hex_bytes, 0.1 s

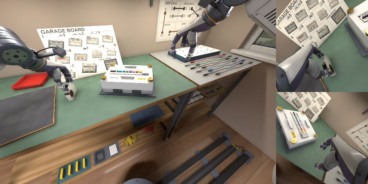R 187 145 414, 0 100 0, -50 0 87, 61, tips 15 9 124, 24 84 126, 7 85 125, -10 40 66, -21 39 59. L -345 263 360, 0 100 0, 24 0 -97, 56, tips 15 -11 124, 24 -82 125, 6 -83 125, -10 -40 66, -21 -39 59. Base. Head -2 41. Camera 338, 0 66 75, 100 0 0

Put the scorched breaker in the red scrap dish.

8008008008008008005DC8008008008008008008008008008008008008008008008017FF8258008008006AC800800800800800800800800800800800800800800800800800800800800
